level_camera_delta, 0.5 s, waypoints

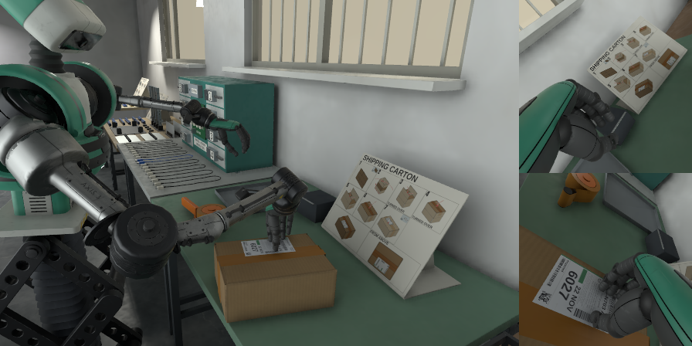R 43 454 809, 2 100 0, -12 0 99, 30, tips 15 24 125, 21 69 126, 4 70 125, -13 70 122, -27 72 109. L -65 305 1163, 41 91 -9, -89 42 17, 16, tips 15 -31 124, 21 -62 126, 4 -62 125, -13 -63 121, -28 -65 109. Base. Camera 574, 0 31 95, 100 -1 0

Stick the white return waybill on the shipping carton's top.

R485496496500501500501t500500500i500501500r500500500l500500500 L501501501500500500501t500500501i500500500 B500500500
